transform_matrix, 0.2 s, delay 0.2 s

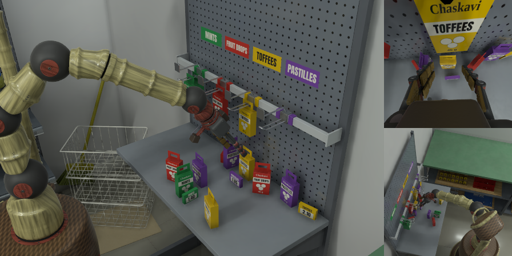R 691 195 148, 49 31 -82, 54 -84 0, 73. Base. Camera 604 -994 924, -4 86 -51, 100 3 -4
matrix: 0.691 0.536 0.485 0.691 0.439 -0.844 0.309 0.195 0.575 0.000 -0.818 0.148; gripper: 0.073
base: 0.000 0.000 0.000

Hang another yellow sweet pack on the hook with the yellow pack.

matrix: 0.695 0.529 0.487 0.710 0.433 -0.849 0.304 0.207 0.574 0.000 -0.819 0.115
